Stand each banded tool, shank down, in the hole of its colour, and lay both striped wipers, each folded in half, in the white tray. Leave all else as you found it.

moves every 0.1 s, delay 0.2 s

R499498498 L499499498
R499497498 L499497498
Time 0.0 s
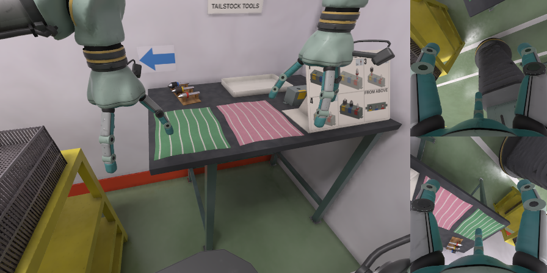C537 R562548346500600500408500461142t500418647i571541647m429541647e604494289 L462559325500600500592500539142t500582647i571459647m429459647e411509277

R500494498e498495503 L499494498e501496501
R500488499e499490503 L500488499e501491502
R500482499e499483503 L500482499e501484502
R499476498e499477503 L500477498e501479502
R499471498e498473502 L499471498e501474501
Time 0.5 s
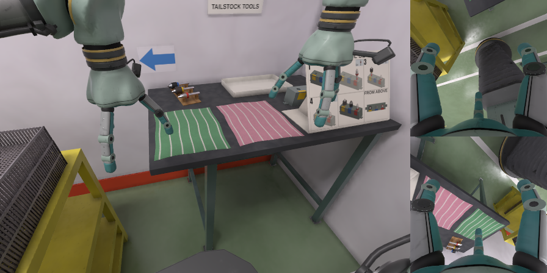C537 R562548346500600500408500461142t500418647i571541647m429541647e604494289 L462559325500600500592500539142t500582647i571459647m429459647e411509277

R499466498e496470501 L499466498e503470500
R499465498e496470501 L499466498e503470500
R500468498e497471502 L500469498e503472500
R500471499e498473502 L500471499e502473501
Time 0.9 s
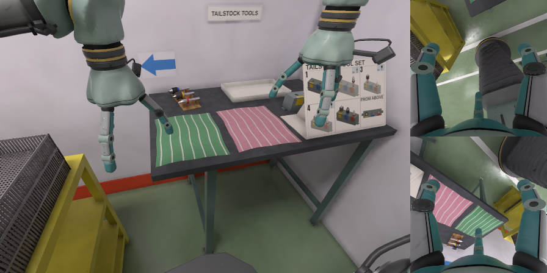C537 R561548346500600500408500461142t500418647i571541647m429541647e603493289 L462558325500600500592500539142t500582647i571459647m429459647e411509277

R500473499e499474503 L500473499e501475502
R500473499e499474503 L500473499e501474502
R499471498e498473503 L499472498e501474501
R499472498e498473503 L499472498e501474501
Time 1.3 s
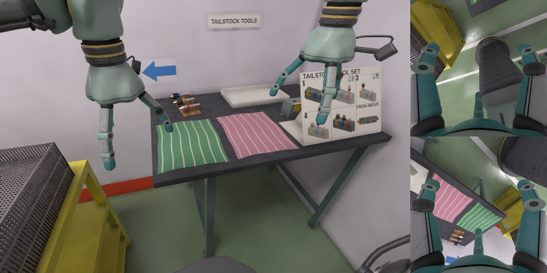C537 R562547346500600500408500461142t500418647i571541647m429541647e603493288 L462557325500600500592500539142t500582647i571459647m429459647e412508277

R499471498e498473502 L499471498e501474501
R499472498e498473503 L499472498e501475502
R500471499e498473503 L500472499e501474502
R500471499e498472503 L500471499e501473501
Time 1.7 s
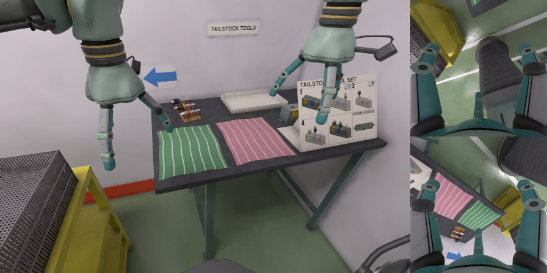C537 R561547346500600500408500461142t500418647i571541647m429541647e603493288 L462557325500600500592500539142t500582647i571459647m429459647e412508277

R500470499e498472503 L500471498e501472501
R499471498e498472503 L499471498e501473501
R499471498e498473503 L499472498e501474501
R499472498e499474503 L499473498e501475502
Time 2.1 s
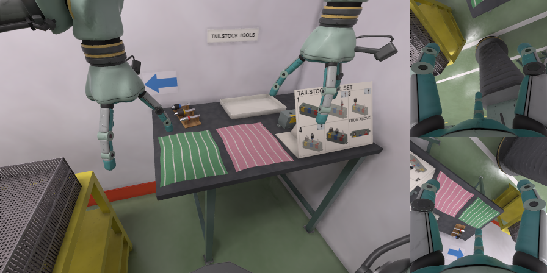C537 R562546346500600500408500461142t500418647i571541647m429541647e603493288 L462557325500600500592500539142t500582647i571459647m429459647e412508277

R499472498e499473503 L499472498e501475502
R499472498e499473503 L499472498e501474502
R500471498e498472503 L500471498e501473501
R500472498e499473503 L500472498e501473502
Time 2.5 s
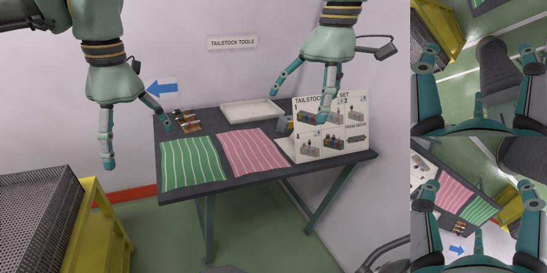C537 R562546346500600500408500461142t500418647i571541647m429541647e603493288 L462557325500600500592500539142t500582647i571459647m429459647e412508277

R500474498e500474504 L500475498e500475502
R499479498e501477505 L499480498e499479503
R499486498e500484504 L499486498e499486503
hold
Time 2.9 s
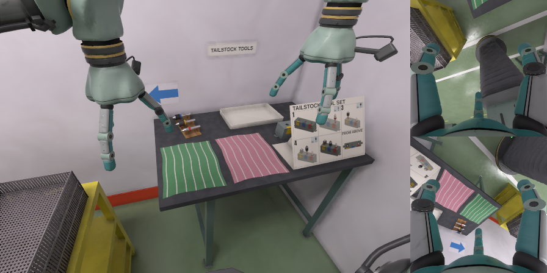C537 R562547346500600500408500461142t500418647i571541647m429541647e603493288 L462557325500600500592500539142t500582647i571459647m429459647e411508277

hold
hold
hold
hold
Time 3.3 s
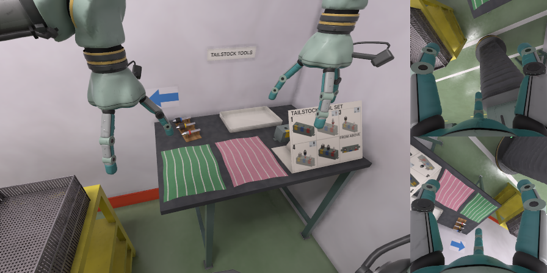C537 R562549346500600500408500461142t500418647i571541647m429541647e604494289 L462559325500600500592500539142t500582647i571459647m429459647e411510277

hold
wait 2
R502498499
R505499499501501501500
R511501500501501503500
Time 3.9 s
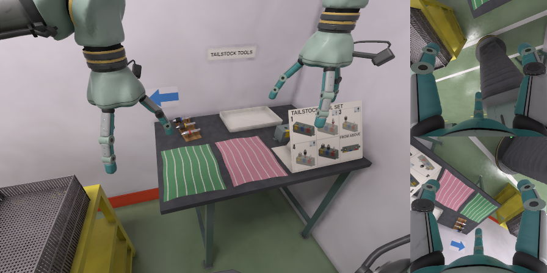C537 R562549346500600500408500461142t500418647i571541647m429541647e604494288 L462559325500600500592500539142t500582647i571459647m429459647e411509277

R515503500501502504500
R520505500502502505500e515511494
R524507501502502506500e518513492
R528510501502502507500e521517491
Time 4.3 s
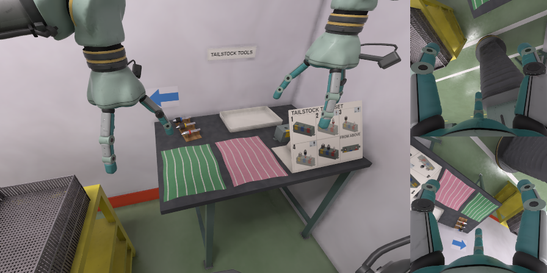C537 R565550346497600501407497462142t500418647i571541647m429541647e607496287 L462559325500600500592500539142t500582647i571459647m429459647e411509277

R530514501502502508500e525523491
R531519501502502509500e527528491
R530524502502501510500e528533491
R529530502502500512500e528538493
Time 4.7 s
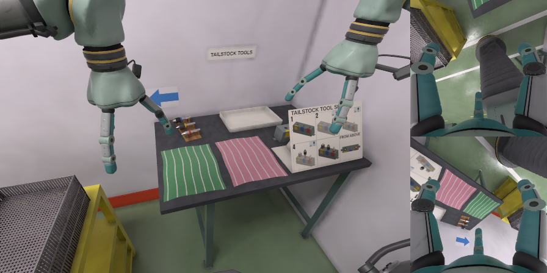C537 R574554347488599504407490465142t500418647i571541647m429541647e614501284 L462559325500600500592500539142t500582647i571459647m429459647e411509277

R526535503502499512500e528543495
R521541504502498513500e527549497
R514546505502496513500e523551501
R504551506502494514500e519555506
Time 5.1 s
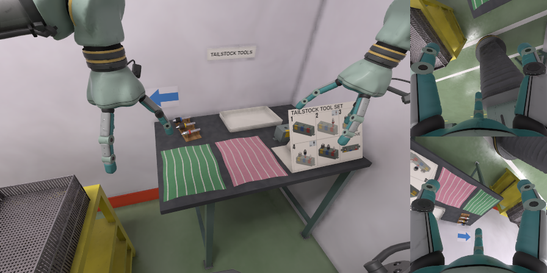C537 R583564349475597506409478464142t500418647i571541647m429541647e624514280 L462559325500600500592500539142t500582647i571459647m429459647e411509277

R494554508503492514500e515559510
R483555510503490514500e510561515
R471556511504487514500e503562524
R459554512504485513500e496560531
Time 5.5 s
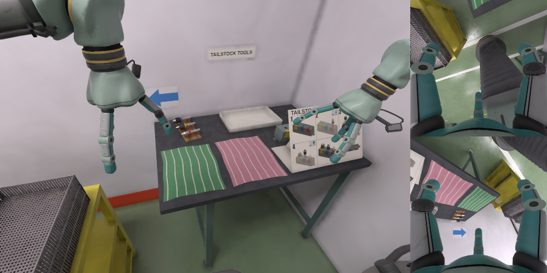C537 R585581352459591506416465458142t500418647i571541647m429541647e631531281 L462559325500600500592500539142t500582647i571459647m429459647e410509277

R446551513505482512500
R435547514506480511500e481555542 Le503500502
R426541513507478510500e473550547
R417533512509476509500e466540550
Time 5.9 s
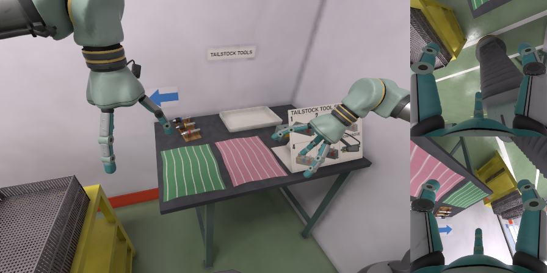C537 R571599356445583501432456442142t500418647i571541647m429541647e631551288 L462559325500600500592500539142t500582647i571459647m429459647e410509277

R411526509511474507500e460531552
R408519505512472505500e454522553
R408512502514471503500e449510554
R410506499515471501500e444501553
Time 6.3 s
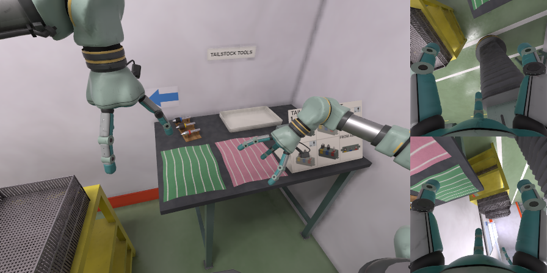C537 R544611360438578492455456422142t500418647i571541647m429541647e622565304 L462559325500600500592500539142t500582647i571459647m429459647e410509277

R414501497517471499500e442489550
R421497496518472497500e440481546
R431496497518474494500e441474540
R446497500516479490500e443468534
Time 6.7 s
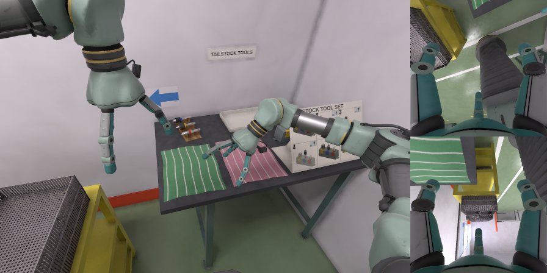C537 R514614360441579485485471405142t500418647i571541647m429541647e605567321 L462559325500600500592500539142t500582647i571459647m429459647e411509276

R464498505513486485500e449462526 Le502501502
R485499510509495481500e457459518
R506499513505504478500e465460512
R522497514502512476500e474461506
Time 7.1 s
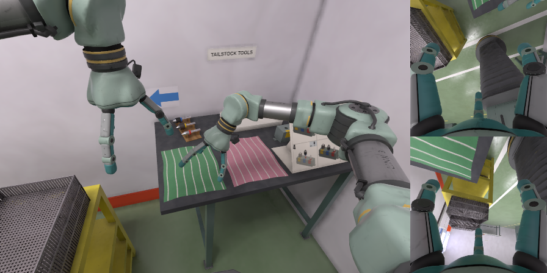C537 R498614361455588487506488401142t500418647i571541647m429541647e587557333 L462559325500600500592500539142t500582647i571459647m429459647e411509277

R533494513500518475500e479463503
R540491513500521475500e483464500
R542488511500522476500e484467499
R541485511501522478500e487469497
